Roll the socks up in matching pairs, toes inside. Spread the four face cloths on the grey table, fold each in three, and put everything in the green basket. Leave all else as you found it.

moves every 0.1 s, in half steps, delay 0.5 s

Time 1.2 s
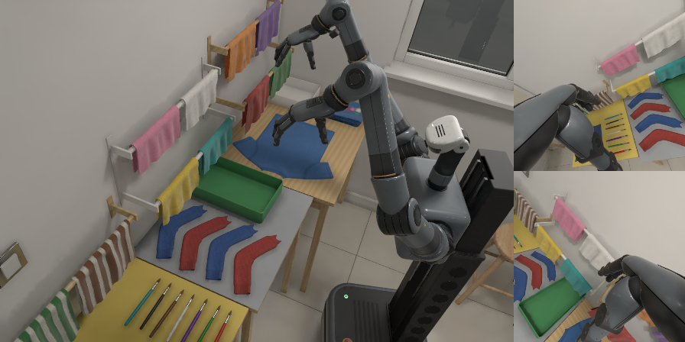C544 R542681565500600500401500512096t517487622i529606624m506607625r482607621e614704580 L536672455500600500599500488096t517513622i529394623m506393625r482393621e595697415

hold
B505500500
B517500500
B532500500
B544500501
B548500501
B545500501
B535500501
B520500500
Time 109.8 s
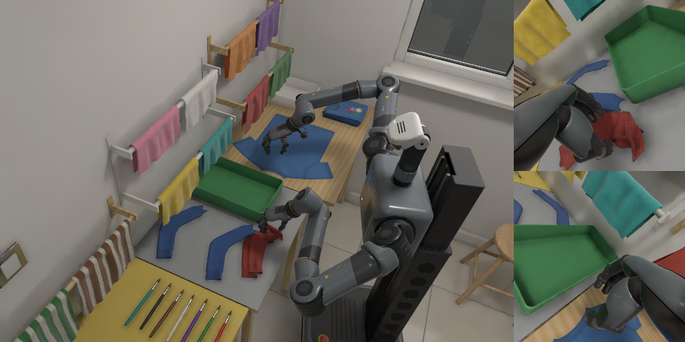C544 R537801591500600500400500503040t517518623i526575625m506575624r485576621e643729611 L533820503499600500599501490040t516482623i526425625m506425625r485425621e551782409

L508506509500462500500e470448540
L510508510500464500500e468428544
L509508508500464500500e472426544
L509506508499466498500e481442543
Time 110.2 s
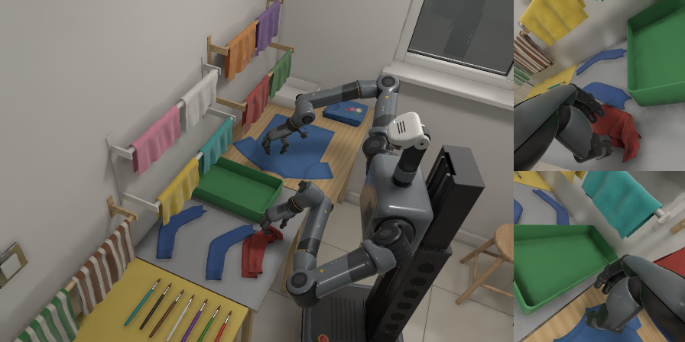C544 R537801591500600500400500503040t517518623i526575625m506575624r485576621e643729611 L535821505499600500598501522040t516482623i526425625m506425625r485425621e549785420

L506502506499478498500e491468528
Le497488511
hold
hold
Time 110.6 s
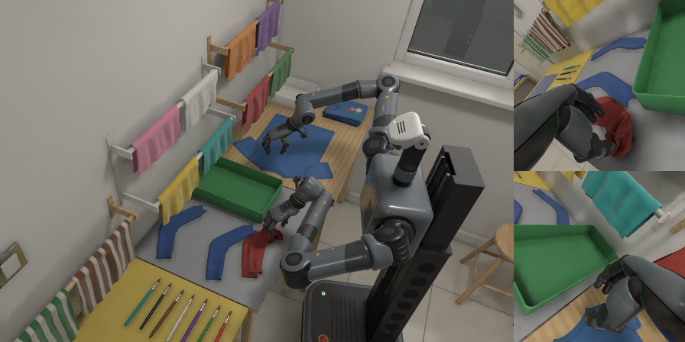C544 R537801591500600500400500503040t517518623i526575625m506575624r485576621e643729611 L537823507499600500588501548040t516482623i526425625m506425625r485425621e543772429

L500510488498502504500e498486497
L503520477496506509500e496468493
L502522476494506510500e495462496
L501520478494506510500e496462505
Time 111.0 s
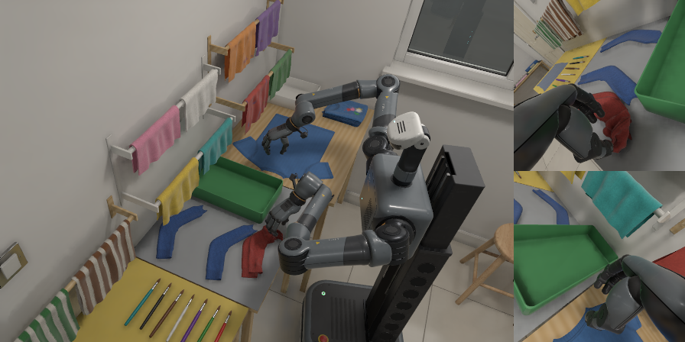C544 R537801591500600500400500503040t517518623i526575625m506575624r485576621e643729611 L537823507499600499584501554040t516482623i526425625m506425625r485425621e542768433

L502520483494506510500e497470511
L501518490494506510500e498482517
L502520496495504507500e499490522
L502520499496500505500e500498523
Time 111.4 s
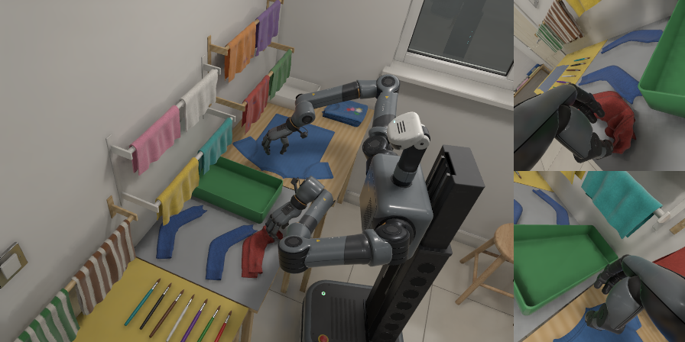C544 R537801591500600500400500503040t517518623i526575625m506575624r485576621e643729611 L537827504494600497586507551040t516482623i526425625m506425625r485425621e541762432

L501520502497500506500e500504521
L501518502497500506500
L503516501496500505500
L503510501498500504500
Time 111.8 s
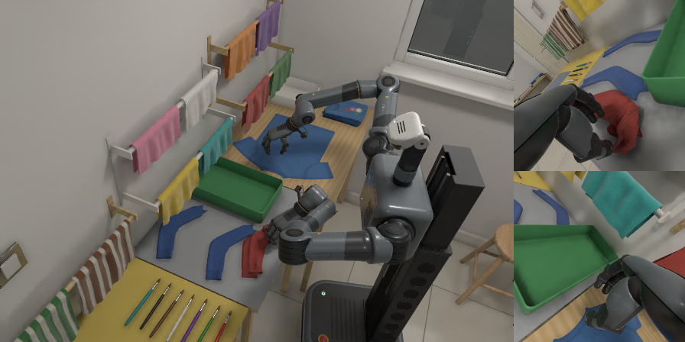C544 R537801591500600500400500503040t517518623i526575625m506575624r485576621e643729611 L537832501486599493587516547040t516482623i526425625m506425625r485425621e540758435

L503504505499500503500
L503502510501498502500
L505500513500496500500e501498522
L507500517t501500500e501488525
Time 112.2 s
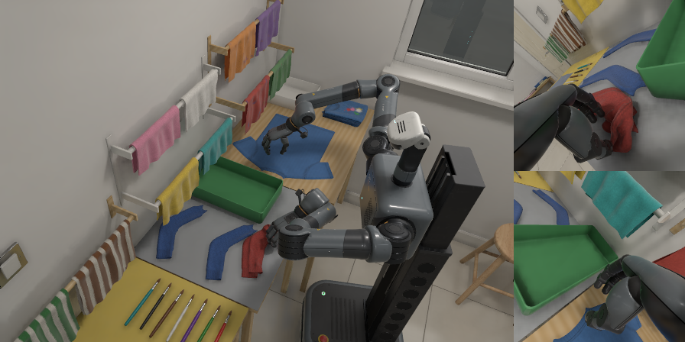C544 R537801591500600500400500503040t517518623i526575625m506575624r485576621e643728611 L537835501482598490586520547040t516482623i526425625m506425625r485425621e540759439

L507500519500498500500e502488527
L507500519500496500500e503488529
L506500518500496500500e504490530
L506500518e504492528
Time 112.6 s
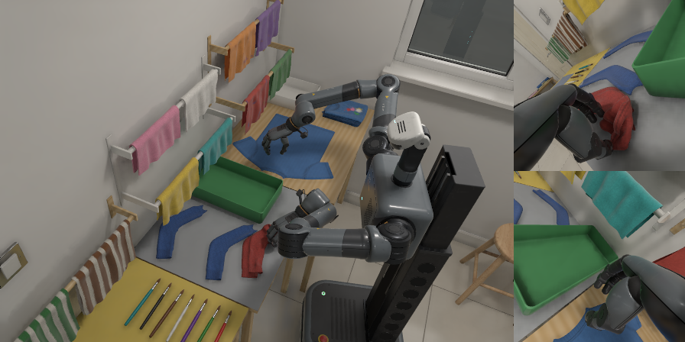C544 R537801591500600500400500503040t517518623i526575625m506575624r485576621e643729611 L538836504481598490585521548040t516481623i526425625m506425625r485425621e541760443

L501500518500498500500t500501501e504490528
L500502516500496500500e504488528
L499500514500496500500e504488523
L499500510502498499500e503488512
